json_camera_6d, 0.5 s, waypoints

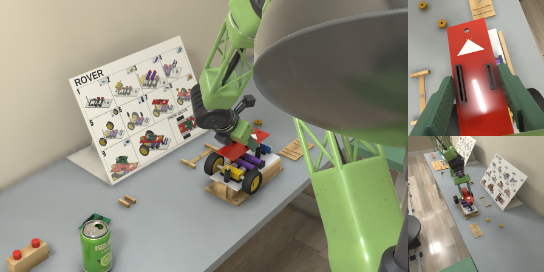R 106 18 1630, 37 37 85, 79 36 -50, 55. Base. Camera 1794, 4 -85 -53
{"arm": {"position": [0.106, 0.018, 1.630], "rotation": [0.492, -0.856, 0.159, 0.786, 0.358, -0.504], "gripper": 0.055}, "base": [0.000, 0.000, 0.000]}

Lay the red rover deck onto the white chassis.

{"arm": {"position": [0.107, 0.038, 1.632], "rotation": [0.487, -0.860, 0.154, 0.786, 0.355, -0.506], "gripper": 0.046}, "base": [0.000, 0.000, 0.000]}
